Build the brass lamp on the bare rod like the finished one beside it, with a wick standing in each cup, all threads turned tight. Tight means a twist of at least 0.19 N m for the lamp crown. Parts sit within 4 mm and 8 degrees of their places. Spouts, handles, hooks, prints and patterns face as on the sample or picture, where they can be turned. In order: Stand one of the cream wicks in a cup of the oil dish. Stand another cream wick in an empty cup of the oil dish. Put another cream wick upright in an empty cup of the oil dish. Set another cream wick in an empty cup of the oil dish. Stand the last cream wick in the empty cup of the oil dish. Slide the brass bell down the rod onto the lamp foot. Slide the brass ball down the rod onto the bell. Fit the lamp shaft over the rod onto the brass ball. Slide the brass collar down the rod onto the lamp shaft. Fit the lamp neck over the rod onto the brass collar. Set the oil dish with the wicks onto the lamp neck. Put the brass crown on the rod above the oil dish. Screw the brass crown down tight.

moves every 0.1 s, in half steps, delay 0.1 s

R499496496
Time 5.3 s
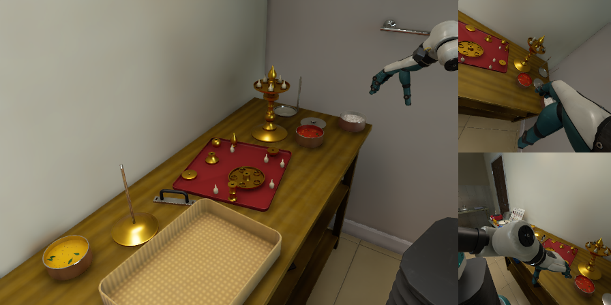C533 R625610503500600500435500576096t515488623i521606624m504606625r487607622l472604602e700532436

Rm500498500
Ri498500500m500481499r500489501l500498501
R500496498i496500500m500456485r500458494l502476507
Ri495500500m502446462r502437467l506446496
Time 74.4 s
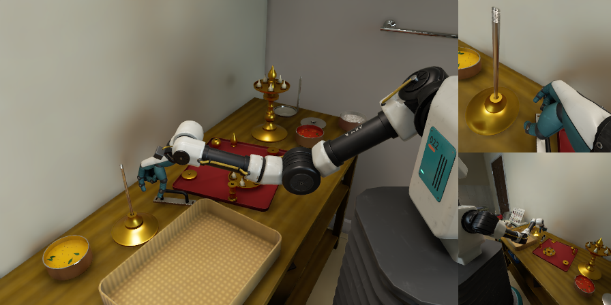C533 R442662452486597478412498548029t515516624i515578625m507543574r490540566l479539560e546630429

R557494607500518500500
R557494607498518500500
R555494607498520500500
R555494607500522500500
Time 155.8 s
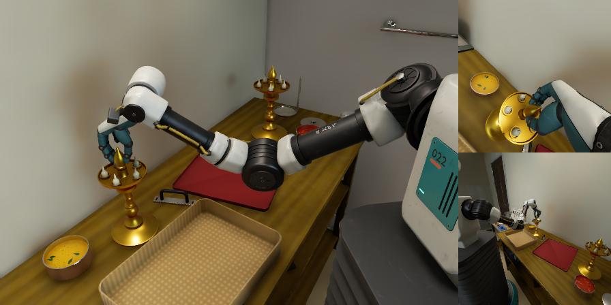C533 R430618429500600499414500551021t515527624i524564625m506564625r490543556l478542551e519612406

R504496501502614500500
R504496501502614498500
R504496499502602500500
R504494499502582500500
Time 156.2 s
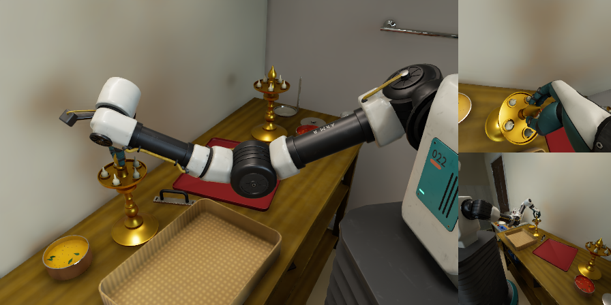C533 R430618429500600500462500593021t515527624i524564625m506563625r490543556l478542551e514605397

R504496499502552500500t502511497i499494498m500495498
R504496499500522500500t501500500i500499500m500499500
R504496499500490500500t500498500i500502500m500502500
R504496499500462500500t500497500i500504500m500504500
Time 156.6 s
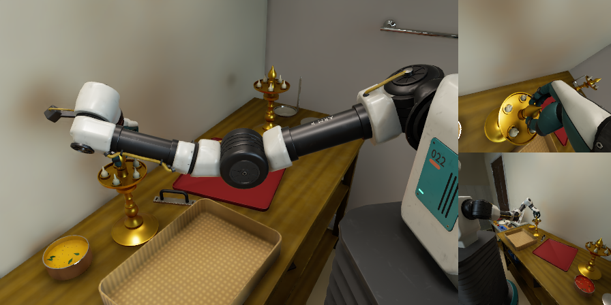C533 R431618429500600500490500599025t515525624i524565625m506564625r490543556l478542551e509596393

R502496498500432500500t500497500i500505500m500505500
R502496498500404500500
R502496498500382500500t500499500i500503500m500503500r500499502l500499501
R502496498500376500500r500498504l500498504
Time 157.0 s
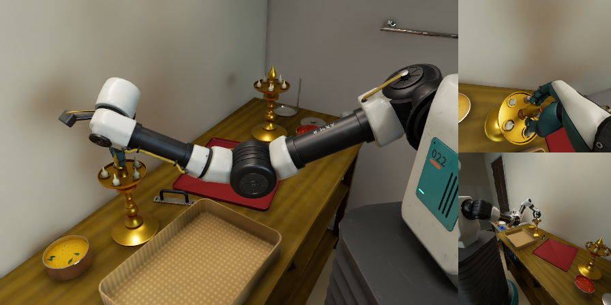C533 R431619429500600500447500585032t515522624i524569625m506569625r490543556l478542551e514605397

R502494498500374500500r500496505l501497504
R503496496500374500500r500498506l501499505
R503496496498372502500r500500504
R503496496498374500500r500501503l500500503
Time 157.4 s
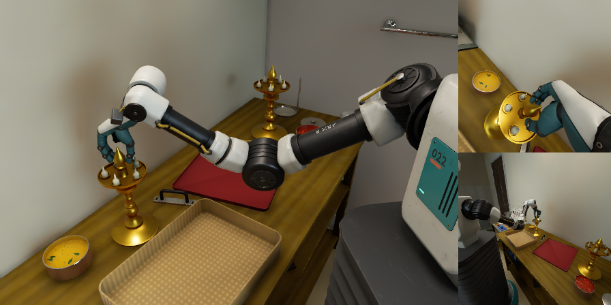C533 R431619429501600501402500519033t515522624i524571625m506570625r490540562l479539556e521612411

R502494498498376500500t500504500i500495500m500495500r500500503l500499503
R502494498498378500500
R503494496496388501500t500504500i500495500m500495500
R503494496498408500500t500503500i499500500m501500500
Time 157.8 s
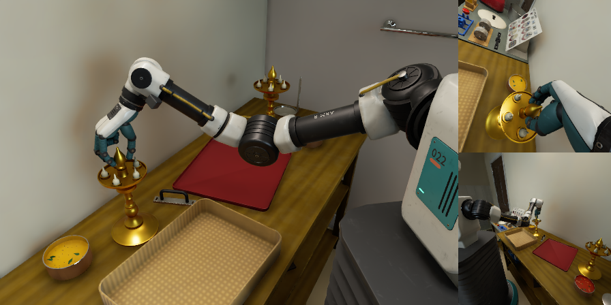C533 R430619429500600501418501443026t515526624i524567626m506567625r490540566l478539559e520603423

R505494497498444500500t500500501m500501500
R505494497500494500500t500506499i499496499m500496499l501501499
R503494496500544502500t501515496i499491498m500492497r500500497l501501498
R502496498500582500500t501514496l501500497
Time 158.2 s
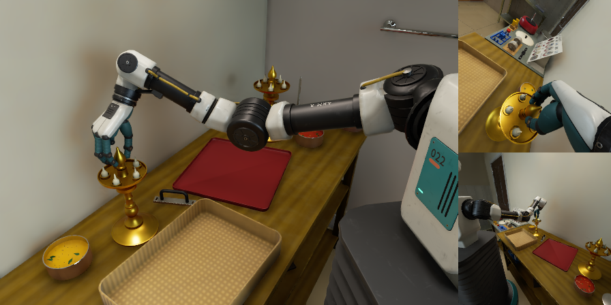C533 R430618429500600500436501423024t515526625i523566625m506566625r490540566l479539559e514592423

R502496498500602500500r500500497l500500497
R502496498500616500500t502515496i499493498m499492497r500500497
R502496498500624502500t502517495i499491498m499491497l500500498
R502496498500628502500t502519494i499490497m499490496r500500497l501501498
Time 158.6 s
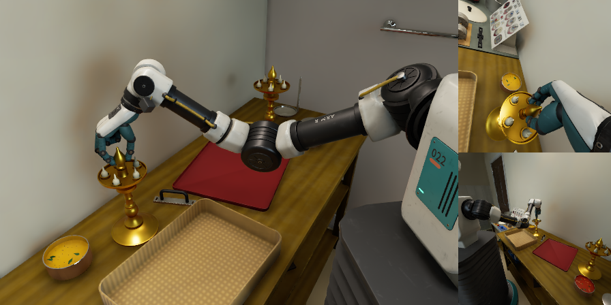C533 R430619429500600500401500489022t515528624i524565625m506565625r491540561l479539555e522610419

R502496500500628500500t502520493m500490496l501501498
R502496500502628498500r499500497l500501498
R502496500502628498500i498490497l500500498
R504496501502630498500
